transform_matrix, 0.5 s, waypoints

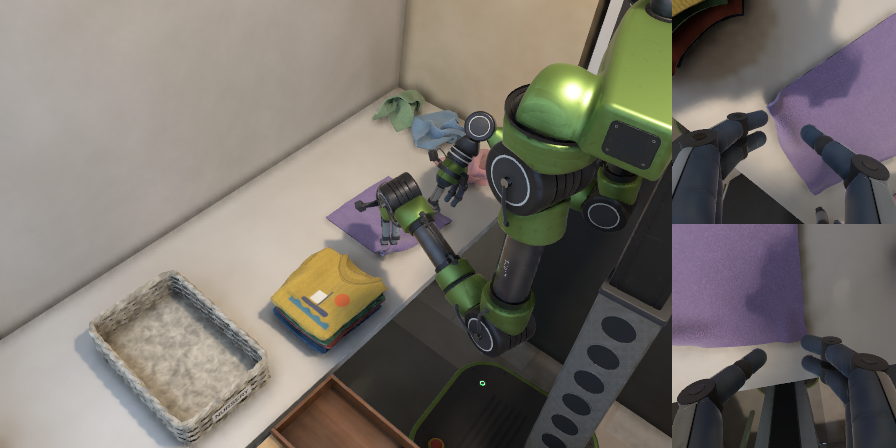R 393 -132 901, 5 -1 -100, -19 -98 0, 33, tips 0 -26 146, 12 24 147, -12 24 147. L 449 50 906, 8 -7 -99, 71 -69 11, 32, tips 0 25 146, 12 -24 147, -12 -25 147. Base. Camera -140 978 2050, 44 -54 -72, -77 -64 1
right matrix: 0.981 -0.188 0.053 0.393 -0.188 -0.982 -0.007 -0.132 0.053 -0.003 -0.999 0.901; gripper: 0.033; thumb: 0.000 -0.026 0.146; index: 0.012 0.024 0.147; middle: -0.012 0.024 0.147
left matrix: 0.696 0.713 0.082 0.449 0.718 -0.693 -0.074 0.050 0.004 0.110 -0.994 0.906; gripper: 0.032; thumb: 0.000 0.025 0.146; index: 0.012 -0.024 0.147; middle: -0.012 -0.025 0.147
base: 0.000 0.000 0.000

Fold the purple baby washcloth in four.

right matrix: 0.991 -0.137 0.010 0.414 -0.137 -0.990 -0.015 -0.083 0.012 0.013 -1.000 0.900; thumb: 0.000 -0.025 0.146
left matrix: 0.980 0.201 0.014 0.543 0.201 -0.979 -0.016 -0.021 0.010 0.018 -1.000 0.902; middle: -0.012 -0.024 0.147
